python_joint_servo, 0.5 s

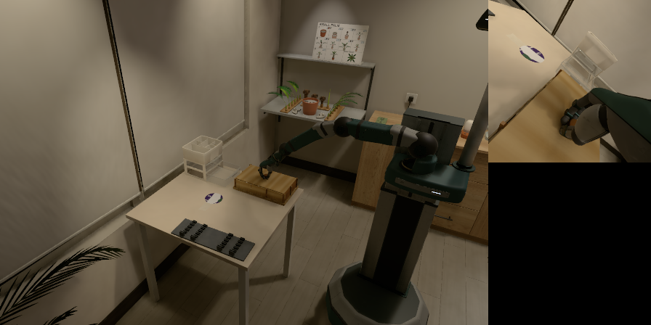R joints 88 83 48 15 1, 97 -738 88, 1 4 -100, 2 -100 -4, 7, tips 15 40 123, 23 56 124, 6 69 124. Torso joints 757. Base. Camera 1518 92 1151, -71 -49 -51, -57 82 0
arm.servo_j([1.541, 1.448, 0.835, 0.256, 0.016])
arm.gripper.move(0.007)
arm.move_thumb(0.015, 0.040, 0.123)
arm.move_index(0.023, 0.056, 0.124)
arm.move_middle(0.006, 0.069, 0.124)
torso.move(0.757)
base.move(0.000, 0.000, 0.000)

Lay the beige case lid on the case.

arm.servo_j([1.542, 1.447, 0.838, 0.255, 0.016])
arm.gripper.move(0.010)
arm.move_thumb(0.015, 0.038, 0.123)
arm.move_index(0.023, 0.058, 0.124)
arm.move_middle(0.006, 0.071, 0.124)
